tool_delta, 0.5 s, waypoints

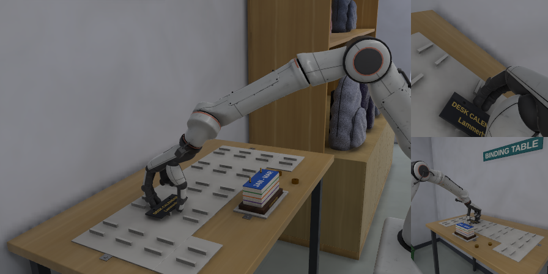R -139 521 1034, 0 100 -1, -88 0 48, 64, tips 21 24 177, 34 109 178, 9 109 178, -14 57 94, -31 56 84. Base. Camera 542, -1 30 95, 100 5 0

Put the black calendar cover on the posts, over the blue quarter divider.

R500500500500500500477t500506500i499494500m500494500r500500500l500500500 B500500500
